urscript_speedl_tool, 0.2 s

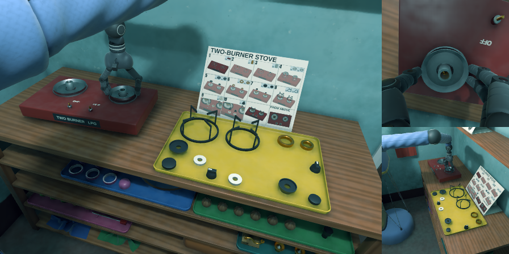R -267 568 969, -2 100 2, -100 -2 4, 105, tips 0 -66 177, 15 61 178, -15 62 178. Base. Camera 677, 3 61 79, 100 -5 0

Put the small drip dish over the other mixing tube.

speedl(in_tool([0.002, -0.003, 0.039, 0.00, 0.00, 0.00]), a=5)
rq_move(105)
set_thumb([0.000, 0.000, 0.000])
set_index([0.000, 0.000, 0.000])
set_middle([0.000, 0.000, 0.000])
set_base([0.000, 0.000, 0.00])
